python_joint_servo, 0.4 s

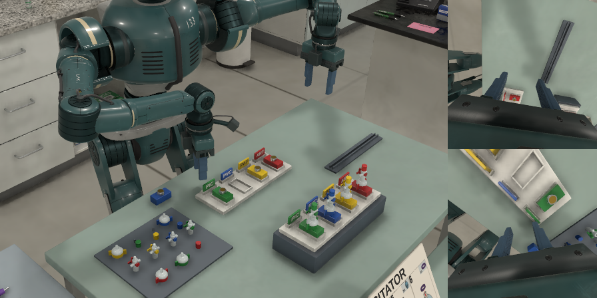R joints 89 28 -98 120 -96 83 23, 343 -60 63, 2 0 -100, 94 -35 1, 42. L joints 125 81 -111 124 -78 98 -36, 340 344 187, 0 -1 -100, 98 19 0, 60. Torso joints 420. Base. Camera 1382 -754 946, -67 50 -55, 59 81 1
right.servo_j([1.556, 0.494, -1.711, 2.100, -1.673, 1.448, 0.395])
right.gripper.move(0.042)
left.servo_j([2.185, 1.419, -1.943, 2.166, -1.359, 1.706, -0.634])
left.gripper.move(0.060)
torso.move(0.420)
base.move(0.000, 0.000, 0.000)

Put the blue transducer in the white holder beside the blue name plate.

right.servo_j([1.585, 0.837, -1.775, 2.290, -1.701, 1.428, -0.211])
left.servo_j([2.185, 1.418, -1.943, 2.165, -1.359, 1.707, -0.634])
